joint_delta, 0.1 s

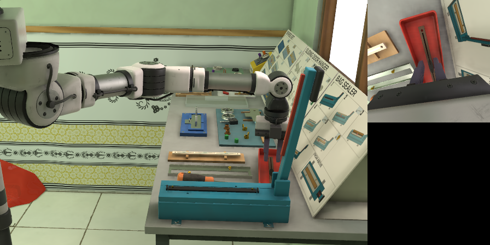R joints -42 85 90 58 95 87 -82, 885 149 866, 0 1 -100, 91 -41 0, 24. Torso joints 660. Base. Camera 311 -921 1423, 25 90 -36, 96 -27 1

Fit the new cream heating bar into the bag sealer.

R472516493536491516533500 B500500500
